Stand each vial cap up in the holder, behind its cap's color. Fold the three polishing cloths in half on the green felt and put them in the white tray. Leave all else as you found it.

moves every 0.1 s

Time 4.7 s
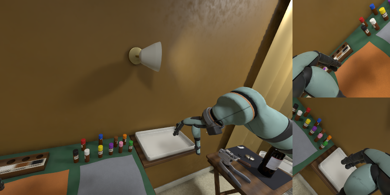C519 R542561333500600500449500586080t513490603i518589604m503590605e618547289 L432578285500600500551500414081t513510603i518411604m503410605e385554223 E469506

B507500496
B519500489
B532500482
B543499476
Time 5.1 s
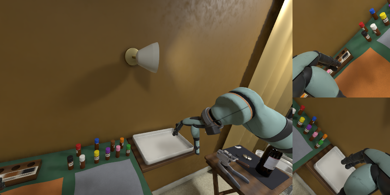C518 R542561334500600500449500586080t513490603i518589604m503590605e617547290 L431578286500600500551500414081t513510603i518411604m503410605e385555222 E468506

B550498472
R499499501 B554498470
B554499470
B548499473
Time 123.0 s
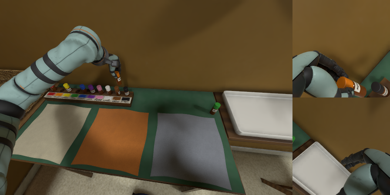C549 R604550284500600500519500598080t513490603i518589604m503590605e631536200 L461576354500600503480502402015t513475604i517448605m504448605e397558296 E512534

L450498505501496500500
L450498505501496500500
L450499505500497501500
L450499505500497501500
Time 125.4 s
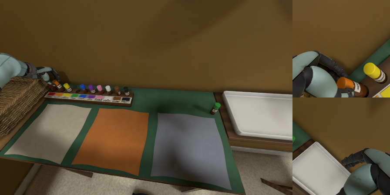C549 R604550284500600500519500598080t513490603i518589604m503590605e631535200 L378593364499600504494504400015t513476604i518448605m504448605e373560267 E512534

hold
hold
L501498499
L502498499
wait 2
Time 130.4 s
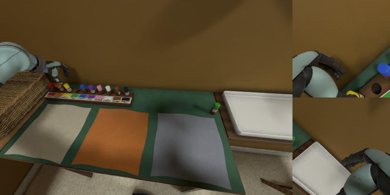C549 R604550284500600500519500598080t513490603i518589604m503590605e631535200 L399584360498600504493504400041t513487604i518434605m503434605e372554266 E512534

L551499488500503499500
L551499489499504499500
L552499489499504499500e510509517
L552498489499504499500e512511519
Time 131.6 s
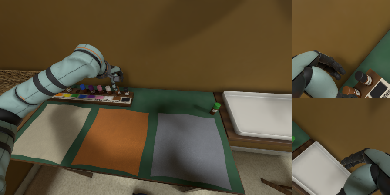C549 R604550284500600500519500598080t513490603i518589604m503590605e631535200 L467584346499600502477502403041t513487604i518434605m503434605e394561293 E512534

L550498488500504499500
L550498489500504499500e539507522
L550498489499504500500e542506520
L550499489499504500500
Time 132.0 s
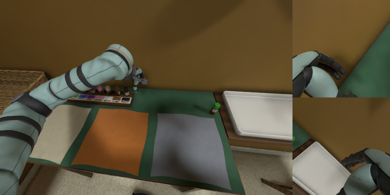C549 R604550284500600500519500598080t513490603i518589604m503590605e631536200 L489584342499600501472501404041t513487604i518434605m503434605e411563303 E512534

L550499488500504499500
L550498488500504499500
L550498489500504499500
L550498489500504499500
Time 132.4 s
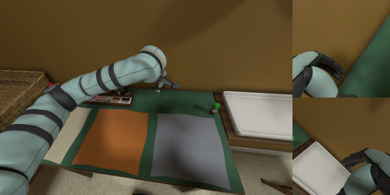C549 R604550284500600500519500598080t513490603i518589604m503590605e631536200 L512584337499600501466500406041t513487604i518434605m503434605e430563309 E512534

L549498488500503499500
L549498488500503499500
L549498489500504499500e547501497
L549498489500503499500
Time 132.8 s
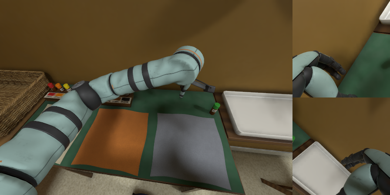C549 R604550284500600500519500598080t513490603i518589604m503590605e631535200 L534584332499600500462500408041t513487604i518434605m503434605e451561309 E512534

L549499489500502499500
L549498489
L549499489
L548502489
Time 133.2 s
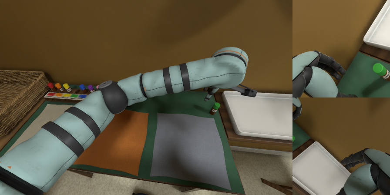C549 R604550284500600500519500598080t513490603i518589604m503590605e631535200 L557584328498600500460499408041t513487604i518434605m503434605e472557304 E512534

L545506490
L531517493
L515527496
L504528499
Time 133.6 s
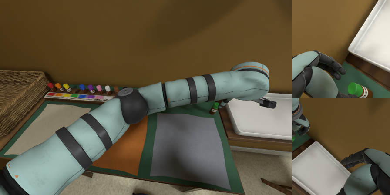C549 R604550284500600500519500598080t513490603i518589604m503590605e630535200 L569593325499600500460499408041t513487604i518434605m503434605e485558296 E512534

L499523501
L498515500
L498508499
hold
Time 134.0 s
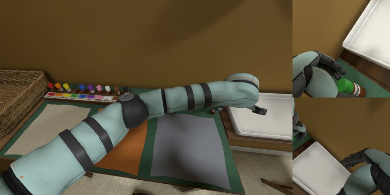C549 R604550284500600500519500598080t513490603i518589604m503590605e631535200 L569600326499600500460500408041t513487604i518434605m503434605e485562295 E512534

L499499499
hold
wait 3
L497498499
hold
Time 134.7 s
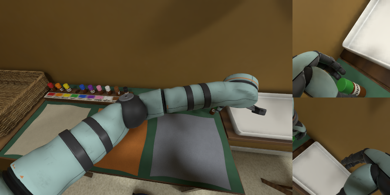C549 R604550284500600500519500598080t513490603i518589604m503590605e631535200 L568600326499600500460500408041t513487604i518434605m503434605e485562295 E512534

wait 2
L498498499t500495500i500505500m500505500
hold
Lt500495500m500505500
Lt500496500i500504500m500505500
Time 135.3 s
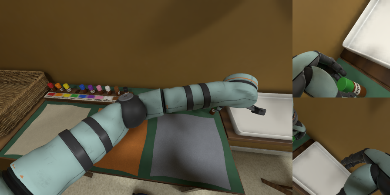C549 R604550284500600500519500598080t513490603i518589604m503590605e631535200 L568600326499600500460500408032t513483604i518439605m503439605e484562295 E512534

Lt500496500i500504500m500505500
Lt500496500i500504500m500505500
Lt500496500i500504500m500505500
Lt500496500i500504500m500505500
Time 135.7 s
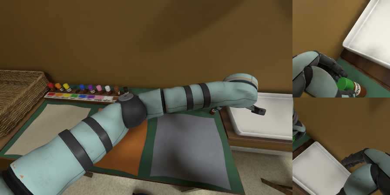C549 R604550284500600500519500598080t513490603i518589604m503590605e631535200 L568600326499600500460500408022t513479604i518443605m503445605e484562295 E512534

Lt500496500i500504500m500505500
Lt500496500i500504500m500505500
Lt500501500i500504500m500501500
Li500503500
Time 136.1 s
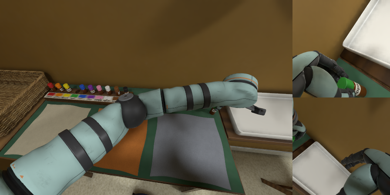C549 R604550284500600500519500598080t513490603i518589604m503590605e631535200 L568600326499600500460500408017t513478605i518447605m503448606e484562296 E512534

Lt500492498i500503499m501503498
Lt501485496i500505498m501505498
hold
Li500506498m500505498
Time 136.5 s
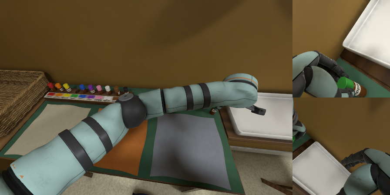C549 R604550284500600500519500598080t513490603i518589604m503590605e631535200 L568600326499600500460500408015t513476604i518448605m504449606e484562295 E512534

hold
Lt501489497
hold
hold
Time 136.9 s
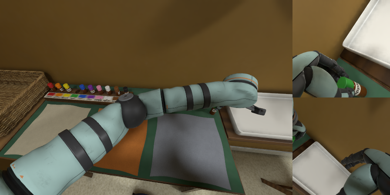C549 R604550284500600500519500598080t513490603i518589604m503590605e631535200 L568600326499600500460500408015t513476604i518448605m503449605e484562295 E512534

L499492499
L499484499
L499476499
L497469499
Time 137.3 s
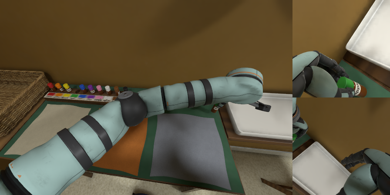C549 R604550284500600500519500598080t513490603i518589604m503590605e631535200 L568594326500600500460500408015t514476604i518448605m503449605e485559296 E512534

L493462500e498480505
L488458502
L474465504t500488497i499507498
L460477507500498500500t501486496i499508497m501506498
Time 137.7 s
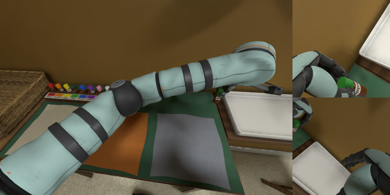C549 R604550284500600500519500598080t513490603i518589604m503590605e630535200 L563579327500600500460500408015t514476604i518448605m503449605e480553300 E512534

L452488510500497500500t501485496i499509497
L449496511500497500500t501484495i499510497m500507497
L449499510500497501500m500507497
L449499509500497501500
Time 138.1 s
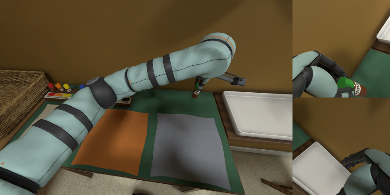C549 R604550284500600500519500598080t513490603i518589604m503590605e631535200 L542576331501600501464502407014t514476604i518448605m503449605e462556308 E512534

L449499510500497501500
L448499510499496501500
L448500510499496501500
L449500510500497501500
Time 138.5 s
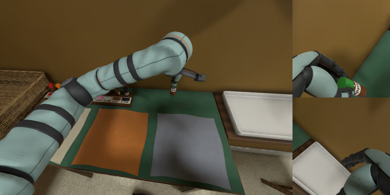C549 R604550284500600500519500598080t513490603i518589604m503590605e631536200 L520576336500600502469502405014t514476604i517448605m503449605e442559310 E512534

L449499510500497501500
L449499510499497501500
L449499510499496500500
L449500510500496500500e460507488
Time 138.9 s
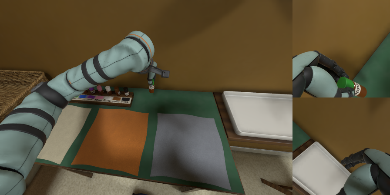C549 R604550284500600500519500598080t513490603i518589604m503590605e631536200 L498576341500600502473502404014t514476604i517448605m503449605e422559308 E512534

L449500510500497501500e461507486
L449499510500497501500e462504484
L449499510500497500500e463503482
L449499510500496500500e465502480
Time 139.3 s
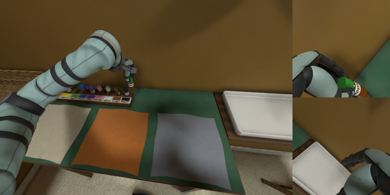C549 R604550284500600500519500598080t513490603i518589604m503590605e631536200 L476576345500600502478502403014t514476604i517448605m503449605e405561300 E512534

L450499510500496501500
L450498510501497501500
L450499510501497501500
L450499510500497500500e475500477
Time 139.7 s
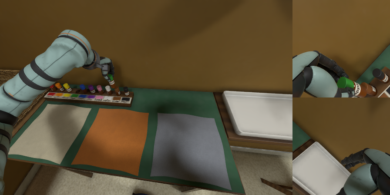C549 R604550284500600500519500598080t513490603i518589604m503590605e631536200 L454576350500600503483503402014t514476604i517448605m503449605e391560290 E512534

L450499510500497500500e479501478
L450499510501496501500e481499479
L450499509501496501500e483498480
L450498509500497500500e486499482
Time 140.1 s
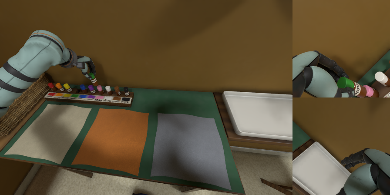C549 R604550284500600500519500598080t513490603i518589604m503590605e631536200 L432576355500600503487503401014t514476604i517448605m503449605e381560280 E512534

L450498510500497500500e489500485
L450500510
L452504509
L455509508t500484495
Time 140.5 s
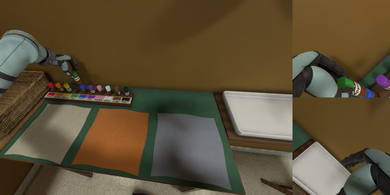C549 R604550284500600500519500598080t513490603i518589604m503590605e631536200 L410577359500600503490503401014t514476604i517448605m503449605e377560273 E512534

L468519506
L483528503
L494528500
L499522499t500487496i500508497m501506498e504517498
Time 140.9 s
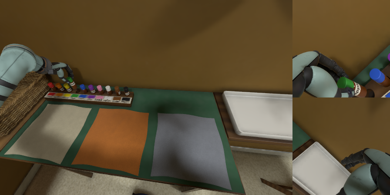C549 R604550284500600500519500598080t513490603i518589604m503590605e631536200 L401588361500600503490503401014t513476604i517448605m503449605e376565270 E512534

L501514499t499489497i500507498m501505498
L500507499
L500502499m500505498
Lt500489497i499506498
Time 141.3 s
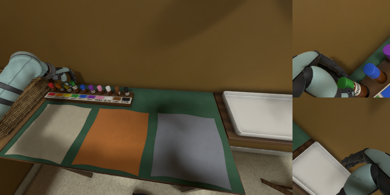C549 R604550284500600500519500598080t513490603i518589604m503590605e631536200 L401592362500600503490503401015t513476604i518448605m504449606e377569269 E512534

hold
hold
hold
hold
L502499498
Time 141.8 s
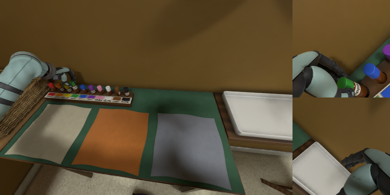C549 R604550284500600500519500598080t513490603i518589604m503590605e631536200 L401592362500600503490503401015t513476604i517448605m503449606e377569269 E512534

hold
hold
hold
hold
L499500499
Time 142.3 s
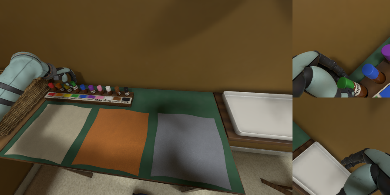C549 R604550284500600500519500598080t513490603i518589604m503590605e631536200 L401593361500600503490503401015t513476604i517448605m503449606e377569269 E512534

L499502500
L500503500
L500503499
L500503498
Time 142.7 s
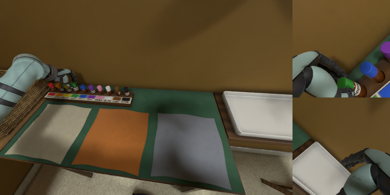C549 R604550284500600500519500598080t513490603i518589604m503590605e631536200 L401595362500600503490503401015t513476604i517448605m503449606e377570269 E512534

L500504499
L500504499
L500504499
L500504499
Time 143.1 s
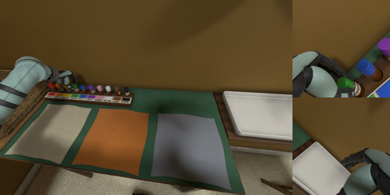C549 R604550284500600500519500598080t513490603i518589604m503590605e631536200 L401597362500600503490503401015t513476604i517448605m503449606e377571269 E512534

L500504499t502489497
L500503499
L500502498
Lt501487496i500508497
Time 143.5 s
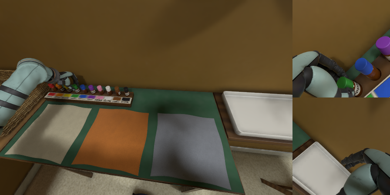C549 R604550284500600500519500598080t513490603i518589604m503590605e631536200 L401598362500600504490503401015t513476604i517448605m503449605e377572269 E512534

L499499500t501486496i500509497m500506498
hold
L500499499
hold
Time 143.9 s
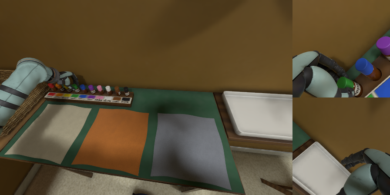C549 R604550284500600500519500598080t513490603i518589604m503590605e631536200 L401598362500600503490503401014t513476604i518448605m503449606e378572269 E512534

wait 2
Lt500493499i500504499m500503499
Lt500499500i500501500m500501500
Lt500501500i500499500m500499500
Lt500501500i500498500m500498500
Lt500502500i500498500m500497500
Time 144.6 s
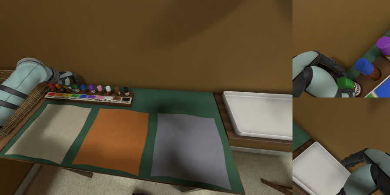C549 R604550284500600500519500598080t513490603i518589604m503590605e631536200 L401598362500600503490503401018t513478605i518446605m502448606e377572269 E512534

Lt500503500i500497500m500497500
Lt500508500i500492500m500489500
Lt500509500i500490500m501488500
Li500491500
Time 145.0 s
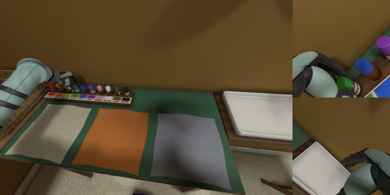C549 R604550284500600500519500598080t513490603i518589604m503590605e631536200 L401598361500600503490503401032t513484605i518439605m503439606e378572268 E512534

hold
hold
Lm500500499
Li499500500
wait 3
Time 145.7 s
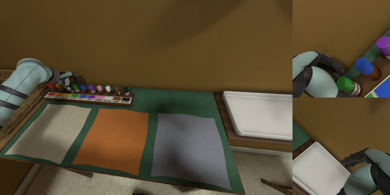C549 R604550284500600500519500598080t513490603i518589604m503590605e631536200 L401598362500600503490503401041t513488605i517434605m503435605e378572268 E512534

L500492499
L500484499
L500476499
L500471498
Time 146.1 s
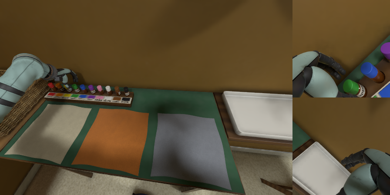C549 R604550284500600500519500598080t513490603i518589604m503590605e631536200 L401593362500600503490503401041t513488605i517434605m503435605e377569269 E512534

L499469494
L499473490
L498481488
L498489488
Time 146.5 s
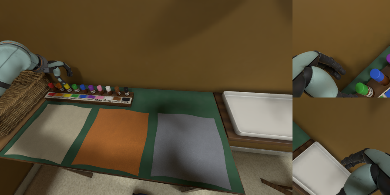C549 R604550284500600500519500598080t513490603i518589604m503590605e631536200 L401582358499600504490503401041t513488605i517434605m503434605e374562268 E512534

L499494492
hold
hold
hold
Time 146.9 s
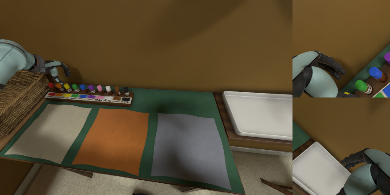C549 R604550284500600500519500598080t513490603i518589604m503590605e631536200 L401581357500600503490503401041t513488605i517434605m503434605e373561266 E512534

B497498501
B489491503
B478482506
B468474508
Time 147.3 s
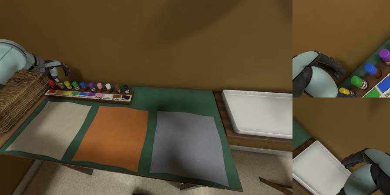C549 R605550283500600499519501598080t513490603i518589604m503590605e633536197 L401582356500600503490503401041t513488605i517434605m503434605e374560264 E512534

B461467510
B457463512
B456463512
B459466511
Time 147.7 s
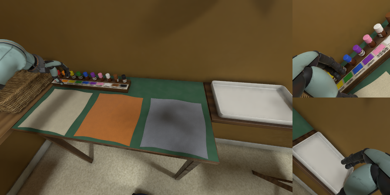C549 R604550284500600500519500598080t513490603i518589604m503590605e631536201 L401580357499600504490503401041t513488605i517434605m503434605e373561267 E512534

B465471509
B474479507
B485488504
hold
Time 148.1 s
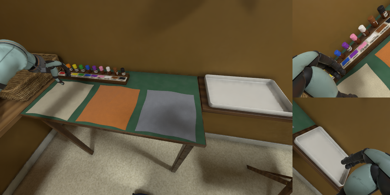C548 R604551285499600500519500598080t513490603i518589604m503590605e630535202 L400580358499600504490504401041t513488605i517434605m503434605e373561269 E512534

hold
hold
hold
hold
